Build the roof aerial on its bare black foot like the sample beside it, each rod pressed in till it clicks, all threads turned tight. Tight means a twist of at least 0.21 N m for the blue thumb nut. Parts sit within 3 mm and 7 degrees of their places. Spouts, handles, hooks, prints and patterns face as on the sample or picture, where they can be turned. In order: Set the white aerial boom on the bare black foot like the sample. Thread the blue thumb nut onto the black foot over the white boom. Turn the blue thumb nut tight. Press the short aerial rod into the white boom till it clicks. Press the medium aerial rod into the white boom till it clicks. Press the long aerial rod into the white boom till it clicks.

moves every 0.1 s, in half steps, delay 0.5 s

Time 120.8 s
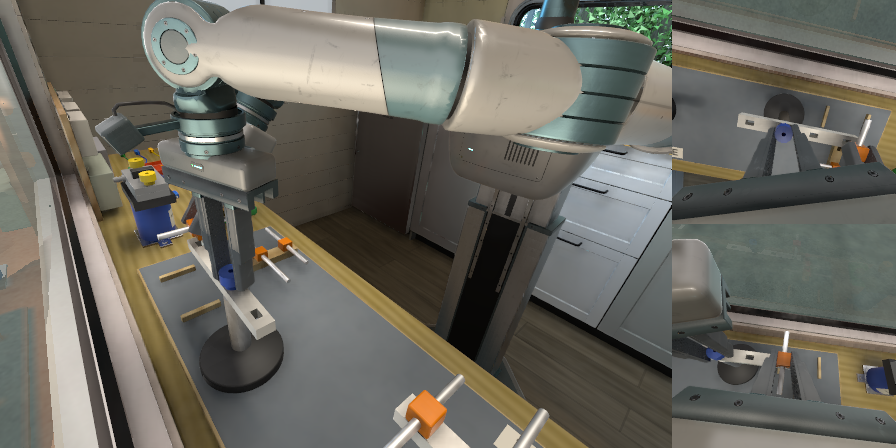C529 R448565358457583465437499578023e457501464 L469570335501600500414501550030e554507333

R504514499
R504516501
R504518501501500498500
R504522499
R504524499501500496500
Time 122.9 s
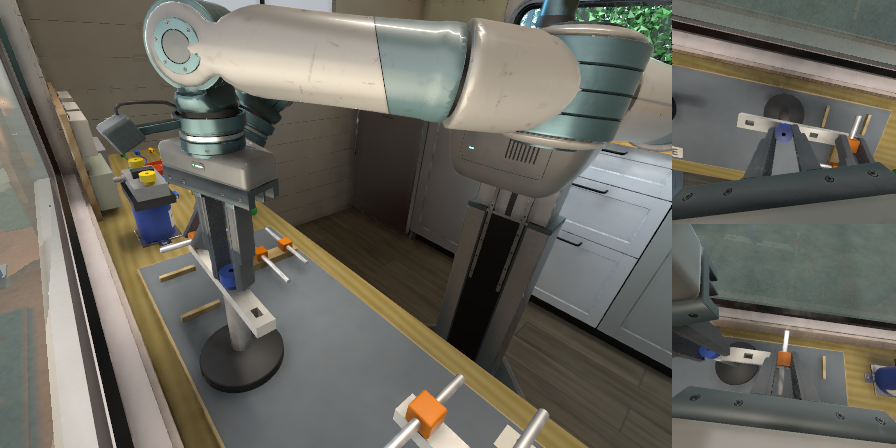C529 R448571357458584464436501577023e457504463 L469570335501600500413501550030e554507333

R504496501500500500500 L506498502500500500500
hold
hold
hold
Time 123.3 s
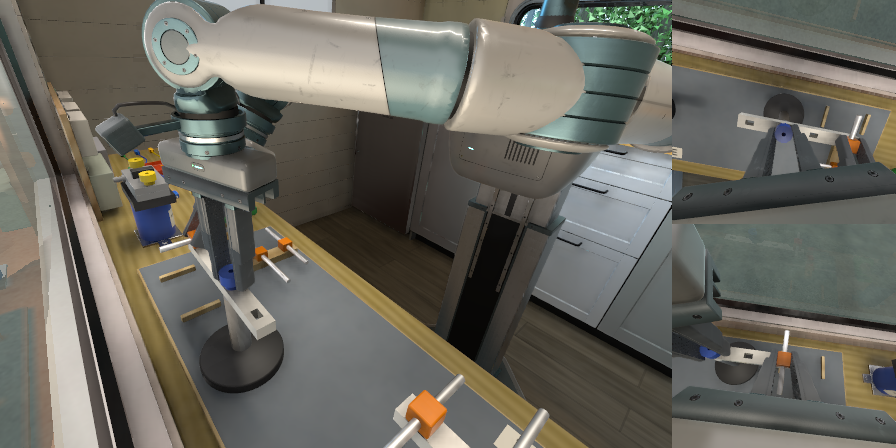C529 R448570357458584466436500577023e457504463 L469570335500600501414500550030e554507332

R504496501500500500514 L504496501500500500513
hold
hold
hold
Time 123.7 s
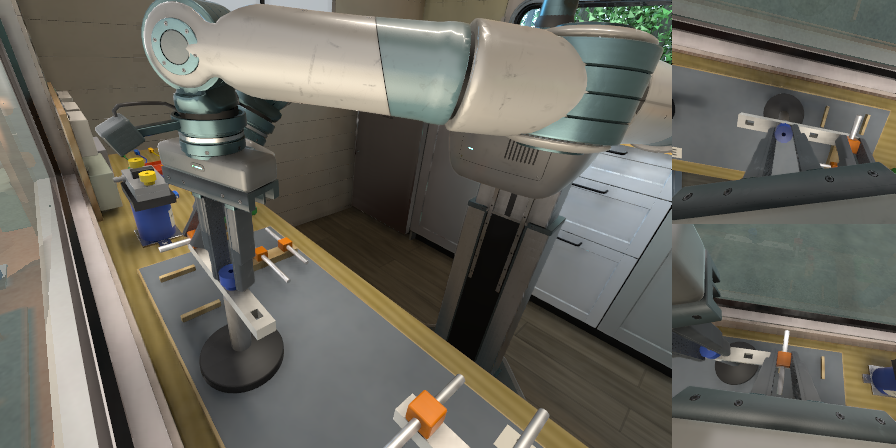C529 R448570357458584466436499577023e457504463 L469570335500600501413500550030e555507332

R506496502 L504496499
R509482505497500501500 L504484499498502499500
R516470509496498501500 L505470497497504501500
R518468514497494501500 L508460494495508503500
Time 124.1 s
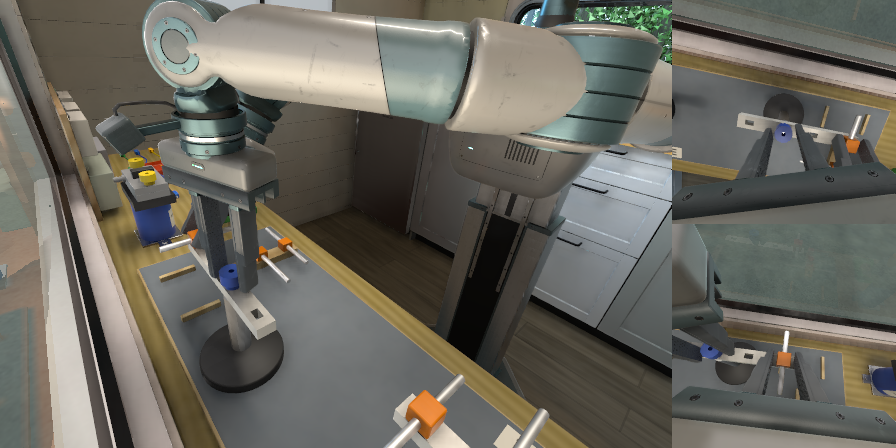C529 R448569357458584465436500577037e457504463 L469570335500600501413500550043e554507332

R522474516497486501500 L515458486492514506500
R526484517499474502500 L521458475489524509500
R530490518499466502500 L524460464486530512500
R532494523499460502500 L528466461483534513500
